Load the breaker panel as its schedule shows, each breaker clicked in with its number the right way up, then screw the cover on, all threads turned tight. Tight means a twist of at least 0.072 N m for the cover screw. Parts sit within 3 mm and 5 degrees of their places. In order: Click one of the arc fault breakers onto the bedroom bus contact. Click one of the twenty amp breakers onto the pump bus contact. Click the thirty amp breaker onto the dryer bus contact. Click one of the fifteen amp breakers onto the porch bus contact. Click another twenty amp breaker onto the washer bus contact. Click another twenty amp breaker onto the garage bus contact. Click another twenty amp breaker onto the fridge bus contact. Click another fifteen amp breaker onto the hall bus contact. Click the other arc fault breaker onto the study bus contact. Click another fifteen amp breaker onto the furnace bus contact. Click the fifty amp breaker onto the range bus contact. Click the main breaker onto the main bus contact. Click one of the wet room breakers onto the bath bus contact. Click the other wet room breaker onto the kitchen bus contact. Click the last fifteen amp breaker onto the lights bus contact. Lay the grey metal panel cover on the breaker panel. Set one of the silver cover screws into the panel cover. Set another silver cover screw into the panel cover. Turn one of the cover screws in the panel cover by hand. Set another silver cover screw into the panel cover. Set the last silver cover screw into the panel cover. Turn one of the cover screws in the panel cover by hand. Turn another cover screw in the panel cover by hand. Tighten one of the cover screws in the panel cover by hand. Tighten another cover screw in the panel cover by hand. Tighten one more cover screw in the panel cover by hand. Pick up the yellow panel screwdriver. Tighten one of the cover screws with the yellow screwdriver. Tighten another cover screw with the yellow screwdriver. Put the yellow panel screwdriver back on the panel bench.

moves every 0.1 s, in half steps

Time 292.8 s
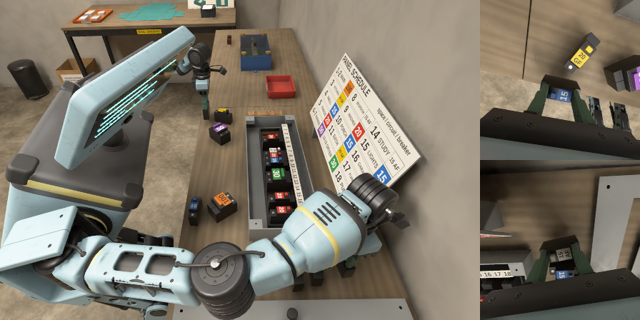C543 R561655333500600500518500402043e493612300 L461654506500600500505500400043e391625526

R471420554500548500500e492450524 L547412465500530500500
R458432576501566502500e489436531 L571432448500548500500
R450452589501578502500e489446531 L588460437500560500500e603454479
R448472597501584502500e492464531 L595482430500566500500e602458471
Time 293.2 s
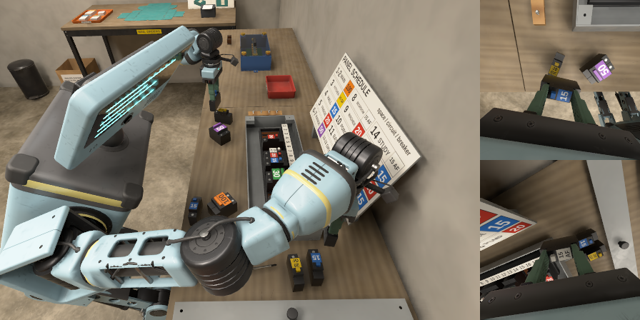C543 R554641346500600500481500402043e491601306 L472640498500600500479500402043e411616524

R446486601501586502500 L599492428500566500500
R444492602501586502500 L599500428500566500500
R444496602500586500500 L599502428499566498500
R444498602500586500500e493480552 L598502426499568498500
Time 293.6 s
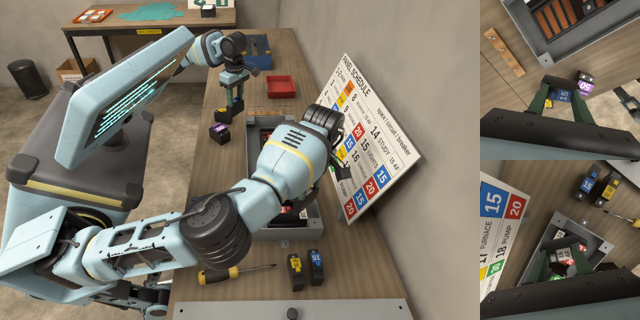C543 R543639367500600500427500432043e490597315 L493638482499600500435500424043e433611514

R442500603501586502500e490478559 L601500424499570498500e591470430
R448504593501580502500e490482556 L604500425502570499500e586468419
R458508576502568499500e491490546 L603498427501568497500e585476413
R475508547500544500500e495496529 L593504434499562498500e573494413
